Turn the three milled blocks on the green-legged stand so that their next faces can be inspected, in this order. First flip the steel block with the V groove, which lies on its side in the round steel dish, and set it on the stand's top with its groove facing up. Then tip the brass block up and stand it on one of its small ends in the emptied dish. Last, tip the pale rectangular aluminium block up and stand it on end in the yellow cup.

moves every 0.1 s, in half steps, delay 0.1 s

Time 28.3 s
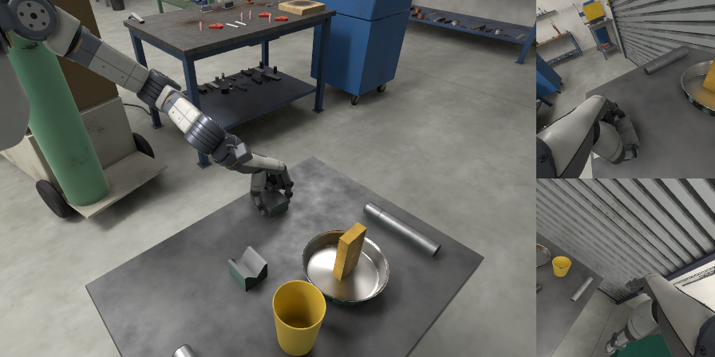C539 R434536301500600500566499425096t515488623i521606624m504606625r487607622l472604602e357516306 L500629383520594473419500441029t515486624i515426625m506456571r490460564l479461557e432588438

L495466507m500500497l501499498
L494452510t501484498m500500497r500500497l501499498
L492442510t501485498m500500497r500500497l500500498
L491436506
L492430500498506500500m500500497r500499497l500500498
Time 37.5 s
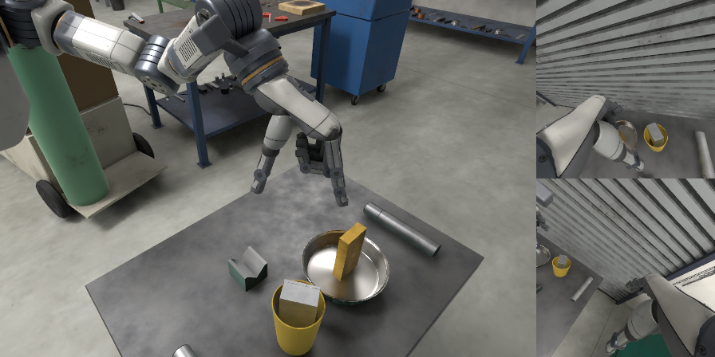C539 R434536301500600500566499425096t515488623i521606624m504606625r487607622l472604602e357516306 L507571328492594466403500524063t515507624i515401626m506457574r490460566l479461559e451558399

hold
hold
hold
hold
hold
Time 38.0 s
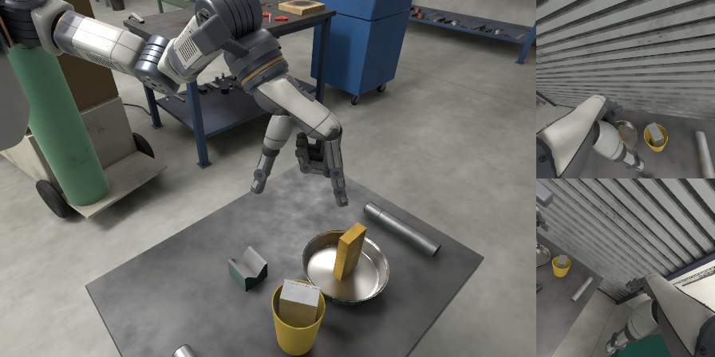C539 R434536301500600500566499425096t515488623i521606624m504606625r487607622l472604602e357516306 L507571328492594466403500524063t515507624i515401626m506457574r490460566l479461559e451558399

done
